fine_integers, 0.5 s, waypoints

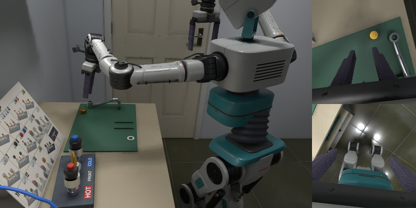R 302 40 362, 0 0 -100, 0 -100 0, 128. L 464 569 139, 10 15 -98, 80 -59 -1, 41. Base. Camera -692 910 685, 76 -48 -45, -51 -86 6
30201,4011,36157,-31405,3,-24,12800,46411,56927,13907,-27142,-13699,-2487,4088,0,0,0

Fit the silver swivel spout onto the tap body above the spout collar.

30200,4004,36152,-31401,3,2,12800,55809,52803,7375,-25823,-15288,-3203,4088,3,0,0
